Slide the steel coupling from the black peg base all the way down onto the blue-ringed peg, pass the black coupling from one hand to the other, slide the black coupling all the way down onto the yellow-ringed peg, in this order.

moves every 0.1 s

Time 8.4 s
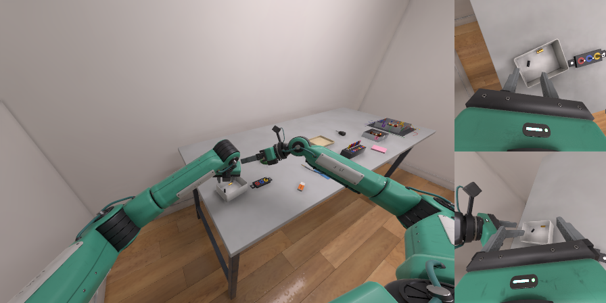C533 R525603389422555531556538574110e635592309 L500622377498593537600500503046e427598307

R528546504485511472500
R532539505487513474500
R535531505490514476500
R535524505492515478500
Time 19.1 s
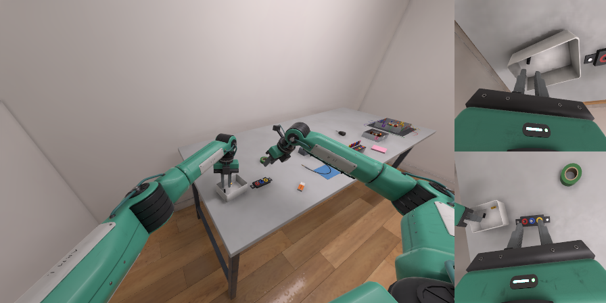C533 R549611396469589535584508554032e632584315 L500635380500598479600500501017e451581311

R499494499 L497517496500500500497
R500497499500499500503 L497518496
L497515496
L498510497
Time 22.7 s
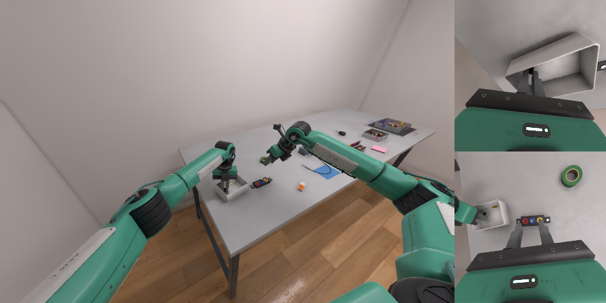C533 R549611396468588534583508556035e632584315 L499641378500598479600500501009e449585310

L502470501
L503468500
L503469500500501499500
L503475501502504498500
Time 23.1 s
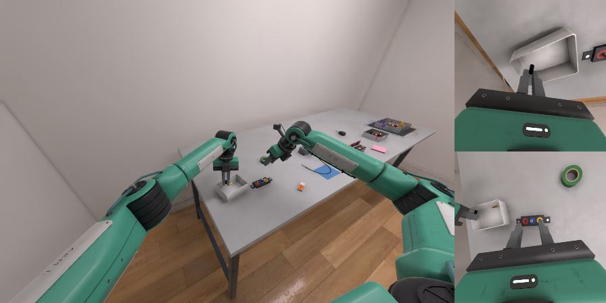C533 R549611396468588534583508556035e632584315 L500629379501598479600500501009e450578312

L504482502504507496500
L505488502506511494500
L506492503507514492500
L507494503508515492500
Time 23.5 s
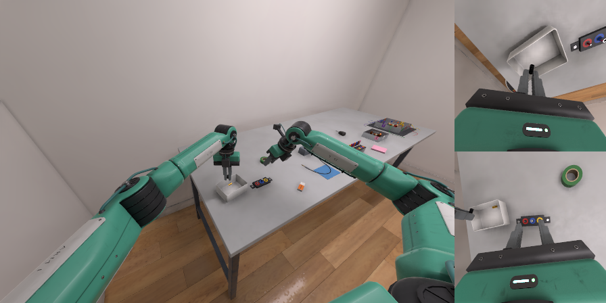C533 R549611396468588534583508556035e633584315 L503623381506599486599492485009e446577312

L507493503508515492500
L508493502508515492500
L508493503508515491500
R498497498501498501500 L507493503508515491500
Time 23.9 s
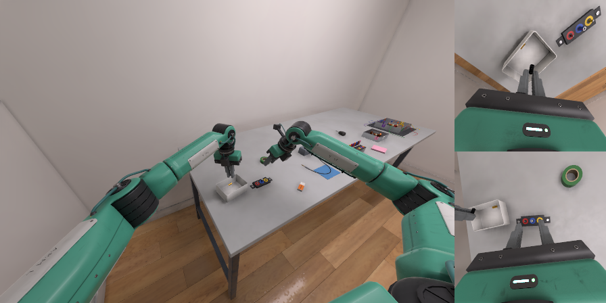C533 R549611396468588534583508556035e633584315 L507621383516599496591484462009e441579312

R496495498502495502500 L507493502508515492500
R494492497502492503500 L508493502508515492500
R492489497503489504500 L509493502508515491500
R490487496504486506500 L507493502508515491500
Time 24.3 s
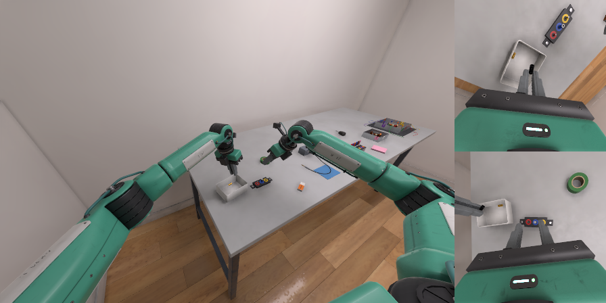C533 R547608395461586533576510565035e633584314 L510618385528596502577479440009e437581312

R489486495505484506500 L507493502508515492500
R488485495506483507500 L508492502508515492500
R488484495505483507500 L508492502508515492500
R489484495505483507500 L508493502508515491500
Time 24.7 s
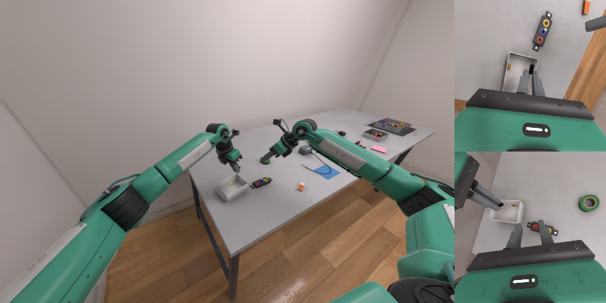C533 R543602394445579528557510582035e634584313 L514615386540592506559479422009e434583311

R488484495505483507500 L507493502508515491500e503509499
R488485494505483507500 L507492501508515492500
R488484494505483507500 L508492501508515492500
R489485494505483507500 L508492501508515492500
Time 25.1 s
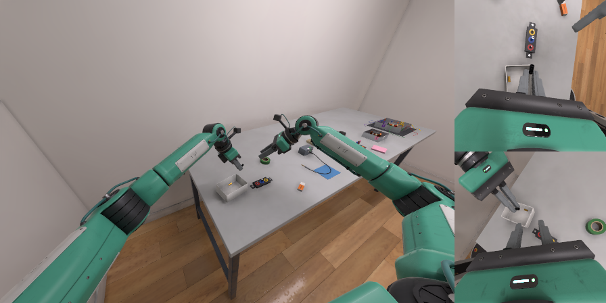C533 R538596392432571518533508594035e633586314 L517612387552585506538483409009e434586311

R489485494505483507500 L508492501508515492500
R490486493505484506500 L508492500508515492500
R490488494505486506500 L507492500507514491500
R490495495503490504500 L506492500507513492500
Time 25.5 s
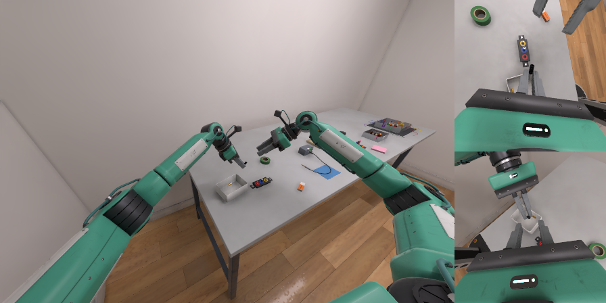C533 R534590390423563507510502599035e629588317 L521609388563578502515491402009e436587310

R489504497502494502500 L506493500507512493500
R487511498501497501500 L505494499506510495500
R487516499 L503495499504508496500
R489514499 L502496499503506497500
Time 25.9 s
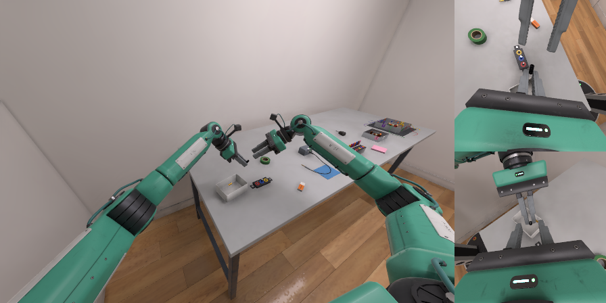C533 R529594389421561503504501600035e627591319 L523607389569572498499498400009e439587311

R493510499 L502497499502504498500
R496504498
hold
hold
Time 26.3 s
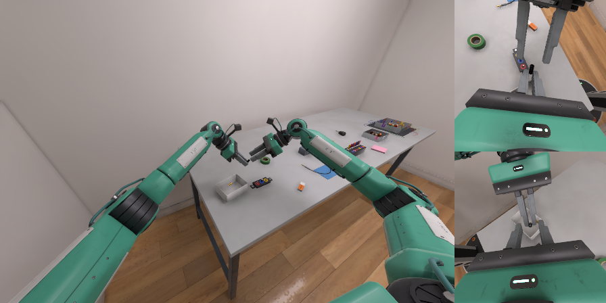C533 R527597389421561503504501600035e626593319 L524607389570571497495500400009e440586311

hold
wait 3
R497503498501500501492
R494506498501500502487
R493507498
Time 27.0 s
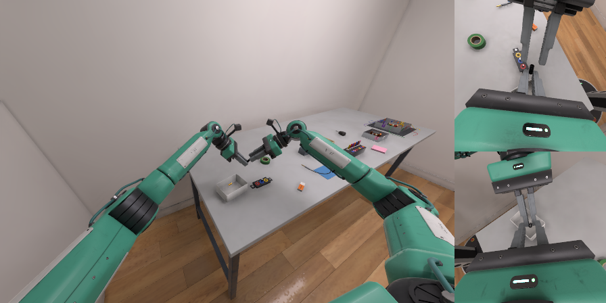C533 R526599389420560503504500600022e626594318 L524607389570571497495500400009e440586311

R494506498
R495506498
R496505499
R497502499
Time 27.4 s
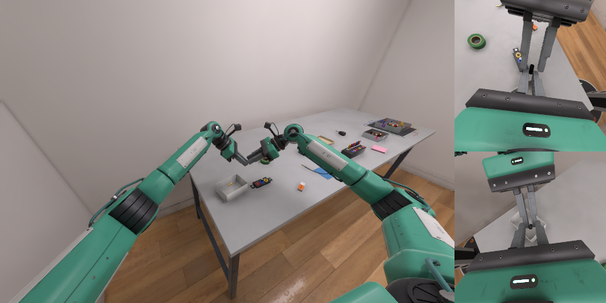C533 R524602389420560503504500600022e625595319 L524607389570571497495500400009e440586311

R499500499501500501497
hold
R500498499500500500480
hold
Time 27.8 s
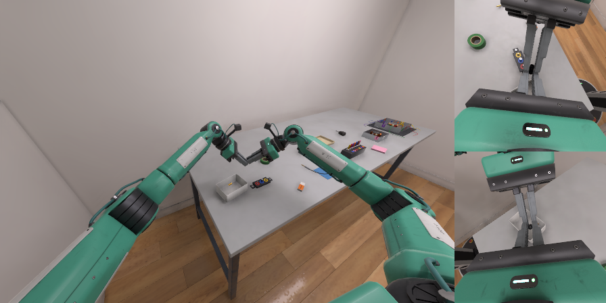C533 R524602389420559504504499600009e625595318 L524607389570571497495500400009e440586311

hold
hold
hold
hold
L499499498500500500522
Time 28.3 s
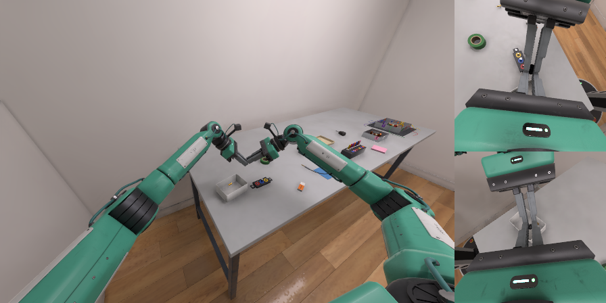C533 R524602389420560503504500600009e625595319 L524607389570571497495500400010e440586311

hold
R499499498
R499499498
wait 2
R501496499 L496500498500500500507
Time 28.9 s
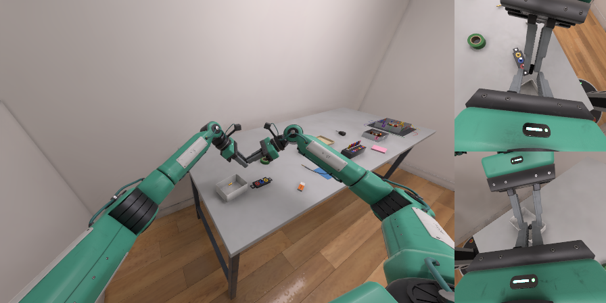C533 R524602389420560504504500600009e625595318 L524607389570571497495500400031e440586311

R505490498 L490502499
R510485499500502499500 L482502496500500500520
R514484500499504498500 L475499491
R514491501498507497500 L470493484500500499510
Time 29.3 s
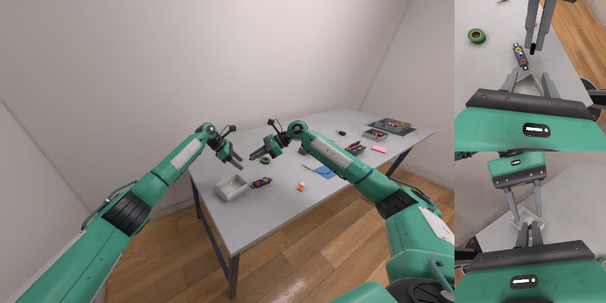C533 R528597389421561506507500600009e627592317 L517608387570571497495500400051e433589310

R512503504496513495500 L468487479
R510513505495516493500 L471485478500500500506
R511515506494517493500 L476486481
R511515506494518493500 L483489486500501500503e486505495
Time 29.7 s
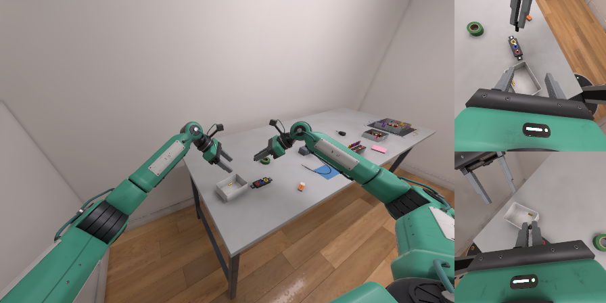C533 R533601392428568517528506596009e631589315 L505603380570571497496500400068e418593307

R511515506495518492500 L488492490
R511514505495517492500 L493495493
R511514505495517493500
R511514505495518493500
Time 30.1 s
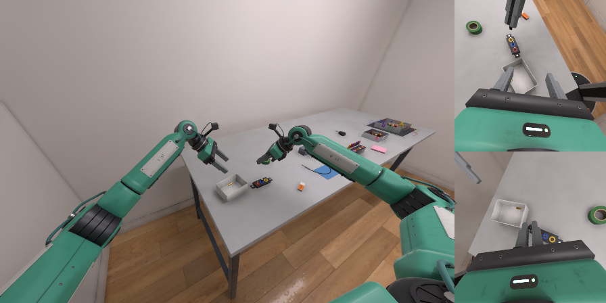C533 R538608395442577527553510585009e633588314 L502601377570571497495500400071e415594305

R511514505495518493500
R511514504495517492500
R512514504494517492500
R512514504494518493500
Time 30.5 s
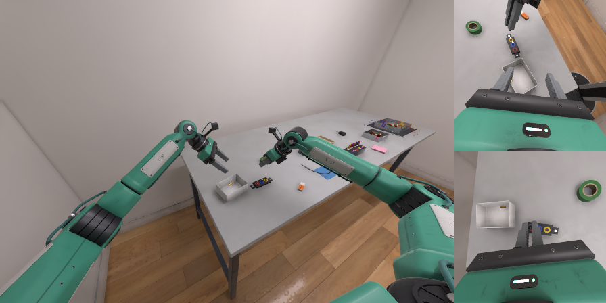C533 R543615397458585533574510567009e631587315 L502601377570571497495500400071e415594305

R511514504495518493500
R511514504495517492500
R511513503495517492500
R510512503495516493500
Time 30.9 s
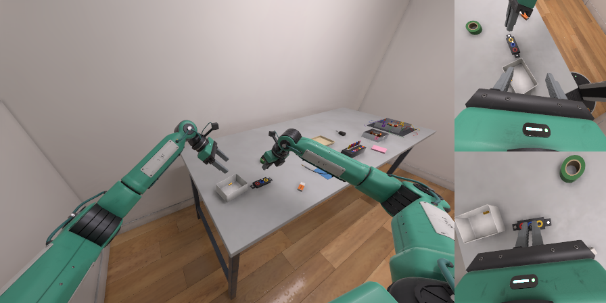C533 R548622399476591535589506545009e628589318 L502601377570571497495500400071e415594305

R509510502496514494500
R507509501497510496500
R505511500498507497500
R503514499499504498500
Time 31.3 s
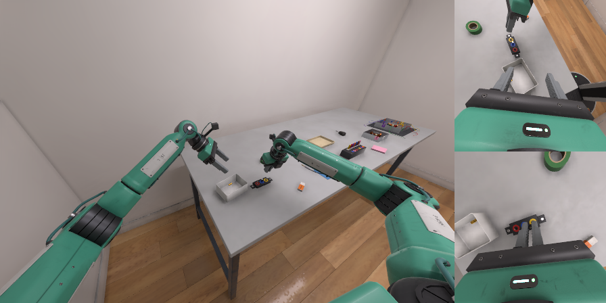C533 R552627401488594532595502530009e626590320 L502601377570571497495500400071e415594305

R501516499
R500516499
R499513499500500500500
R499508499
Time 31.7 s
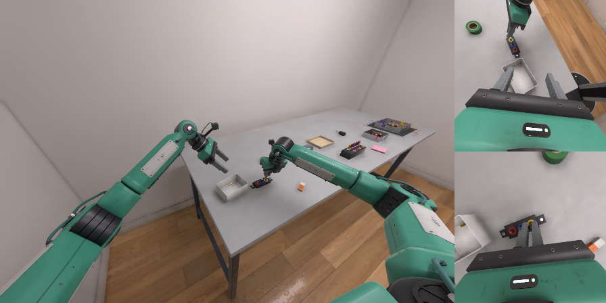C533 R552634401489594532596502528009e626592320 L502601377570571497495500400071e415594305

hold
hold
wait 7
R500499499
R500500499
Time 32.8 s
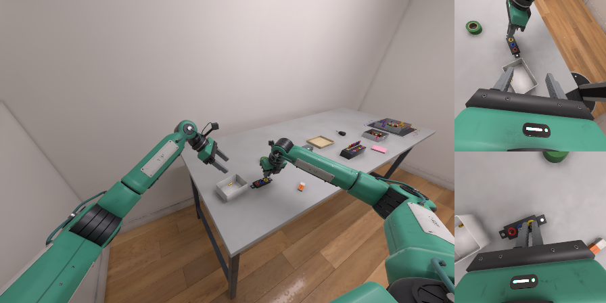C533 R552635401489594532596502528009e626592319 L502601377570571497495500400071e415594305

R500501499
R500501499
R500501499
R499501499
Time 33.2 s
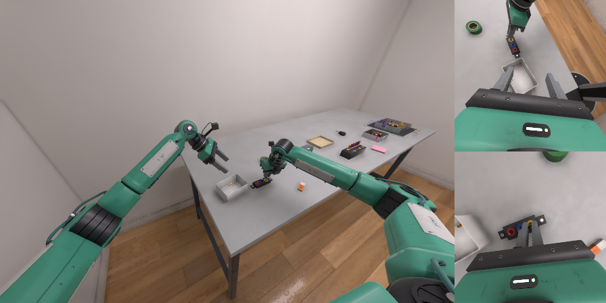C533 R552636401489594532596502528009e626593319 L502601377570571497495500400071e415594305

R499502499
R499503498
R500504498
R500505499
